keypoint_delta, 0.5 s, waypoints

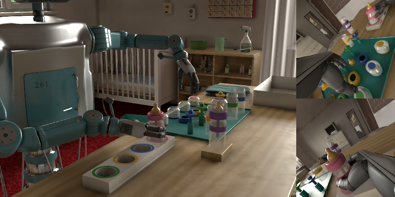R 24 416 1169, 75 26 61, 63 0 -77, 47, tips 14 16 124, 21 77 125, 5 79 126. L 169 369 1556, 0 100 0, -55 -1 84, 71, tips 16 -4 125, 21 -89 125, 4 -90 126. Base. Camera 1291, 0 25 97, 100 1 0

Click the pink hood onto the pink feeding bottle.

R500500499509501489490501512t503545483i499470491m500483495 L521512556473501477530500520t500500500i500499500m500499500
